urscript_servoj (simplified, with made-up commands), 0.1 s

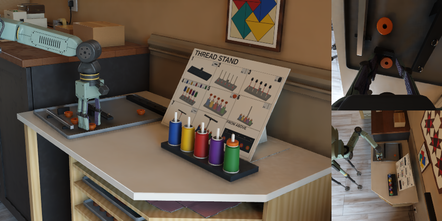R joints -68 95 101 125 91 78 29, 614 48 30, 0 0 -100, 100 8 0, 48. Torso joints 604. Base. Camera -231 -1182 538, 67 68 -30, 72 -69 2
servoj([-1.1946, 1.6657, 1.7548, 2.1832, 1.5950, 1.3685, 0.5107])
rq_move(153)
set_torso([0.604])
set_base([0.000, 0.000, 0.0000])

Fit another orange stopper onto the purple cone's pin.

rq_move(238)
